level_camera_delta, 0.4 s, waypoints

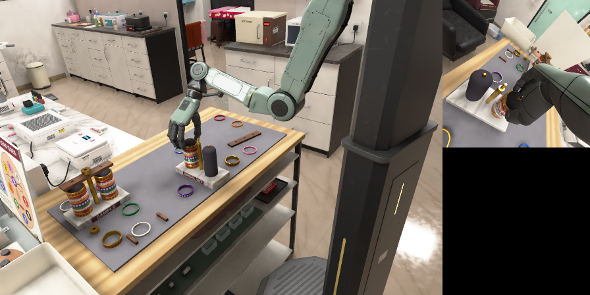R -162 584 1035, 0 100 1, -65 1 -76, 54, tips 20 19 149, 27 92 150, 5 91 150, -16 86 146. Base. Camera 723, -4 51 86, 100 7 0

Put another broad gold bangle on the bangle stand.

R500496500500500500503t500498500i500501500m500501500r500502500 B500500500
